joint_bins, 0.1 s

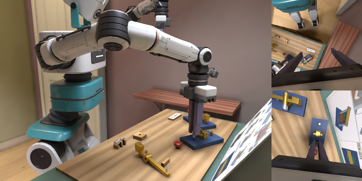R joints 107 32 -119 76 -71 75 4, 556 -226 63, 0 0 -100, 55 -84 0, 12. L joints 137 27 -108 88 -49 98 -123, 422 124 322, 0 0 -100, 0 100 0, 128. Torso joints 309. Base. Camera 444 -926 359, -13 97 -22, 99 14 0

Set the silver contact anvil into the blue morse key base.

127 128 128 129 127 127 128 0 128 128 128 128 128 128 128 255 128 128 128 128
